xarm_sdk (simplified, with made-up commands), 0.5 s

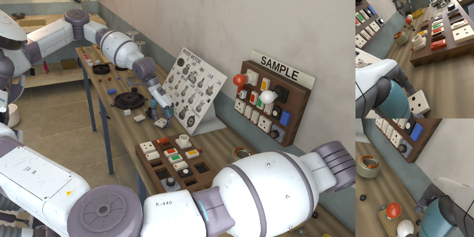R 869 -624 114, 1 1 -100, 87 50 1, 32, tips 21 21 153, 21 94 155, 9 54 93. L 714 13 29, 1 1 -100, -48 88 0, 27, tips 21 -25 153, 22 -90 155, 9 -55 92. Camera 314 -902 686, 39 74 -54, 90 -44 4
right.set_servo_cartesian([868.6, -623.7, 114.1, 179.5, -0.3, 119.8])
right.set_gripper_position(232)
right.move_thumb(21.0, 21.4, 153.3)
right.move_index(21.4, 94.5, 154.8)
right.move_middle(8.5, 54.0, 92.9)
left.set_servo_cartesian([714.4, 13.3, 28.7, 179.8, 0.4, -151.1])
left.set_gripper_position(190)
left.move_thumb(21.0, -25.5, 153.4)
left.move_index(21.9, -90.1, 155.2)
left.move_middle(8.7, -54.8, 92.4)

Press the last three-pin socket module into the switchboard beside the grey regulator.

right.set_servo_cartesian([868.8, -623.5, 114.1, 179.5, -0.3, 119.8])
right.move_thumb(21.1, 21.1, 153.3)
right.move_index(21.2, 94.8, 154.8)
right.move_middle(8.5, 54.6, 92.5)
left.set_servo_cartesian([713.2, 9.5, 56.8, 179.8, 0.4, -150.1])
left.set_gripper_position(67)
left.move_thumb(22.4, -41.7, 150.0)
left.move_index(24.0, -73.9, 151.9)
left.move_middle(8.8, -54.1, 85.5)
